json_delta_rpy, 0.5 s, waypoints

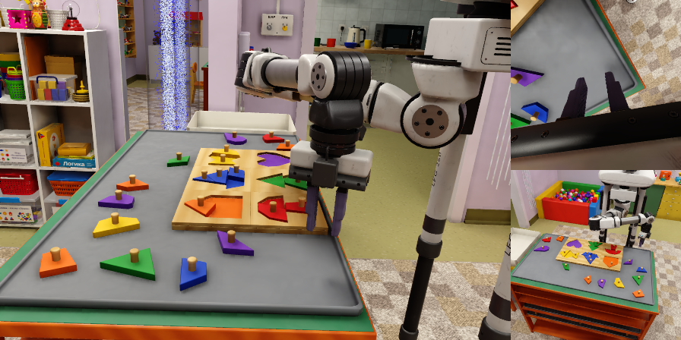R 468 202 95, 0 0 -100, -93 38 0, 28. Base. Camera 590 780 388, -2 -94 -34, -100 1 4

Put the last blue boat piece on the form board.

{"arm": {"position": {"x": 107.4, "y": 10.9, "z": -9.0}, "rotation": {"roll": 0.2, "pitch": -0.3, "yaw": -31.4}}, "base": {"forward": -0.1, "left": 0.4, "turn_left": 0.0}}
